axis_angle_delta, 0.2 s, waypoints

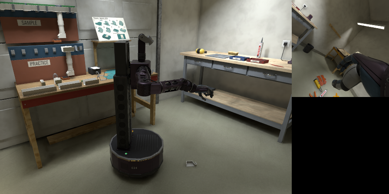R 513 -354 850, 55 0 -84, 84 0 55, 31, tips 13 18 104, 20 61 105, 5 61 105, -8 34 55, -18 33 50. Base. Camera 150 -1543 1301, -4 93 -36, 100 4 1

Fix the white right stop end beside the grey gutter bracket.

position: -0.1 0.0 -2.2; rotation: 0.28 0.95 0.16 0.1; thumb: 0.0 0.0 0.0; index: 0.0 0.0 0.0; middle: 0.0 0.0 0.0; little: 0.0 0.0 0.0
